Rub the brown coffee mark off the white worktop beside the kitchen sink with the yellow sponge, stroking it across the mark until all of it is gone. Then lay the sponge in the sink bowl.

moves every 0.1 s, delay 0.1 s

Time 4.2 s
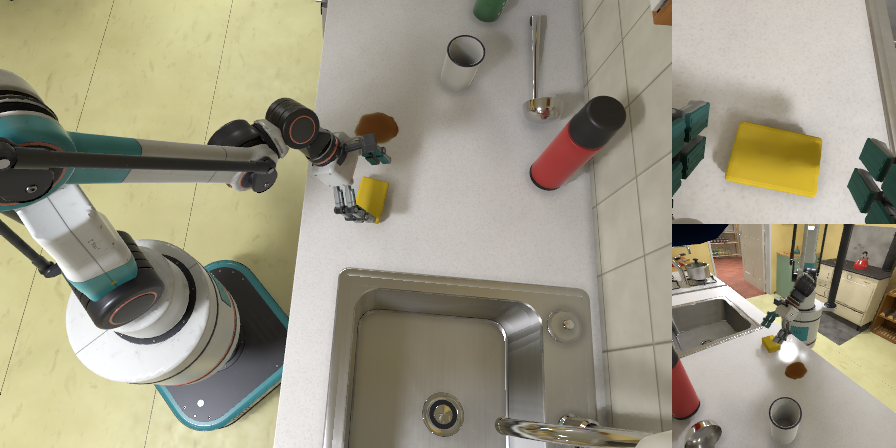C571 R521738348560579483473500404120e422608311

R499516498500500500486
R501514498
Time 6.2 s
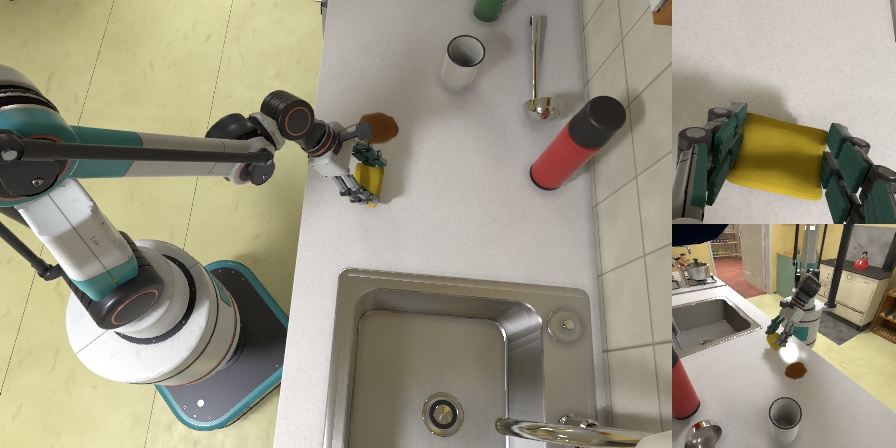C571 R517736359561579490485499401072e419608310

R486498536501484500500
R486498536501483500500
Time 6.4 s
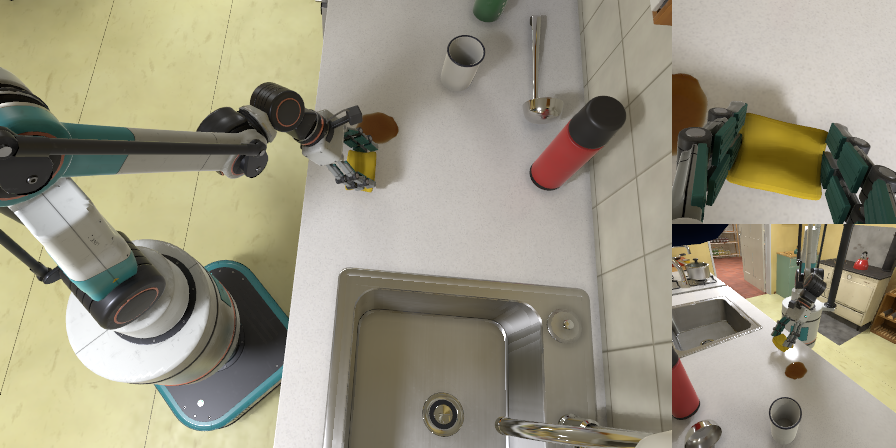C571 R514736367561579497496500400072e419607311

R485498535501483500500
R485499536501484500500
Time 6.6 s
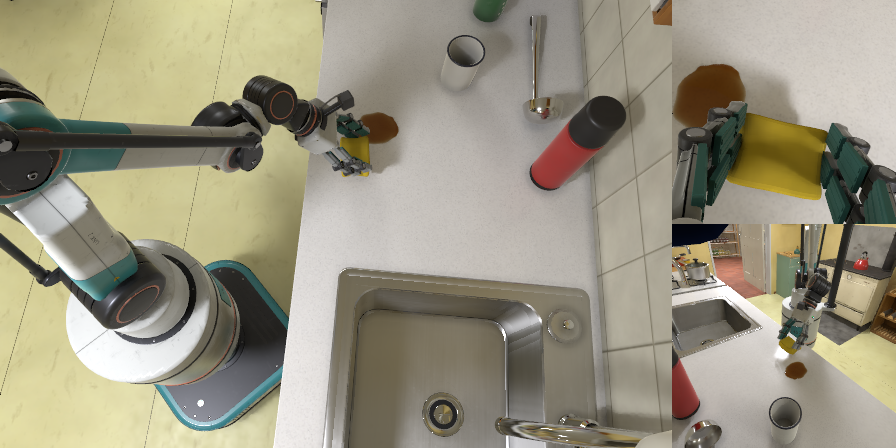C571 R511736375561579505509500400072e418607311

R485502537501486500500
R485506535500490500500
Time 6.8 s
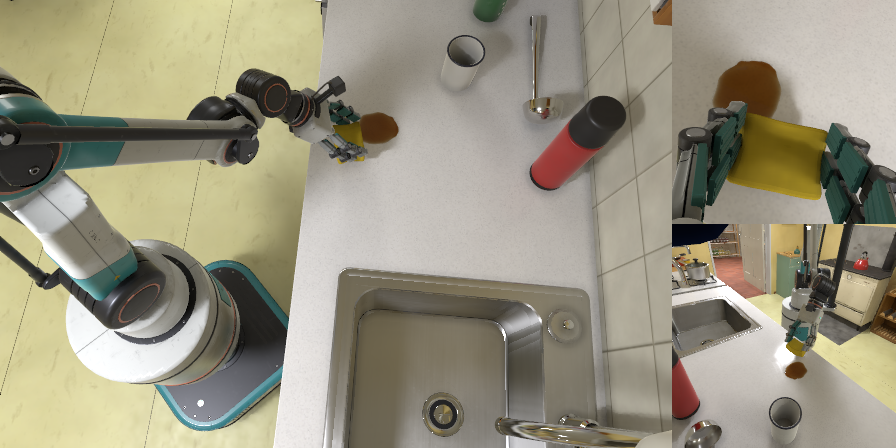C571 R507736384561579512520500402072e418608313

R488507527500495501500
R492506519
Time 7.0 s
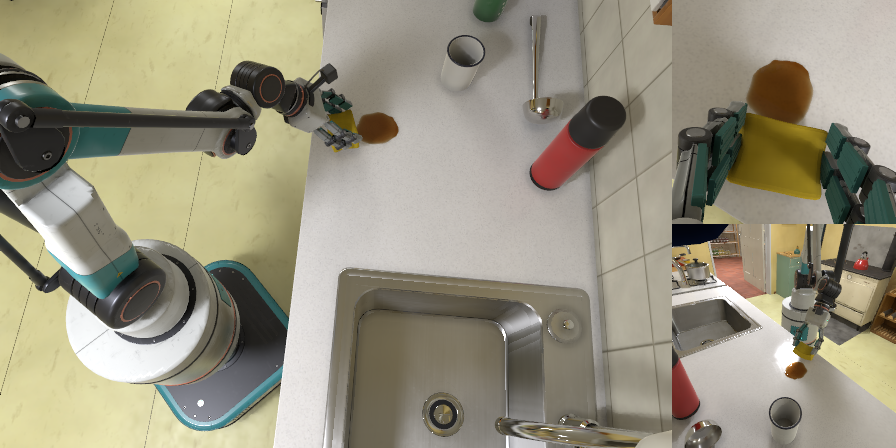C571 R505738390560579514524499403072e420609317

R496503509
hold
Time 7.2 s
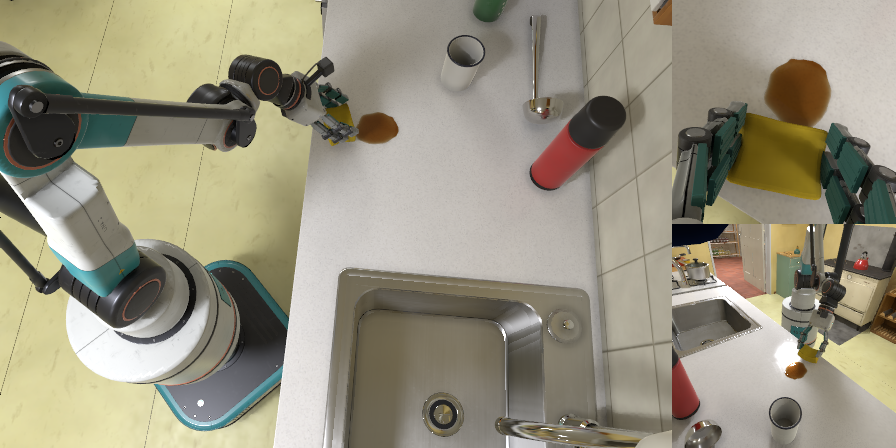C571 R504739393560579514524499403072e421609319

hold
hold
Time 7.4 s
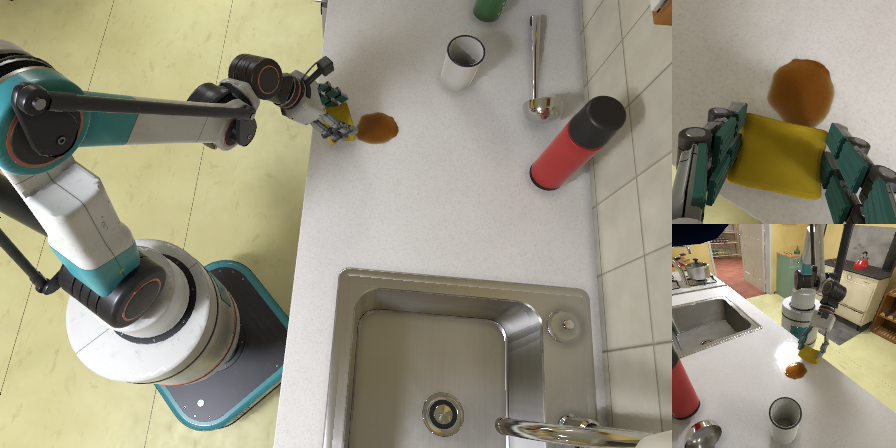C571 R504739393559579514524500403072e421609319

hold
R502504500
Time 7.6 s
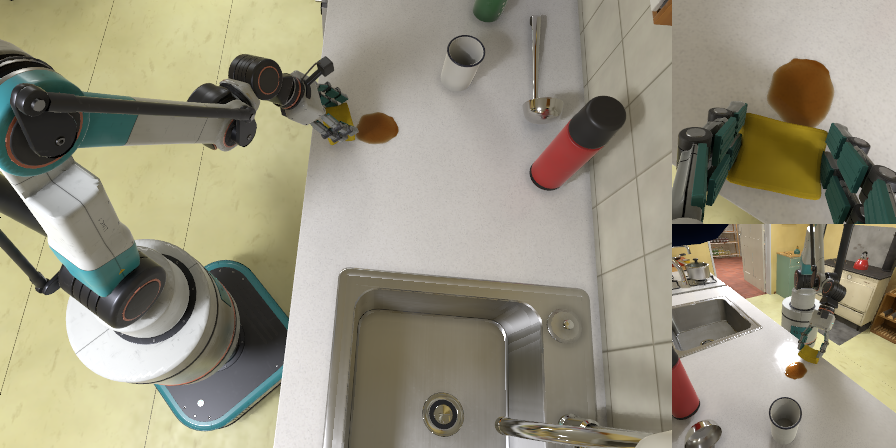C571 R504739393559579515524500403072e421609319

R504510501
R506513501
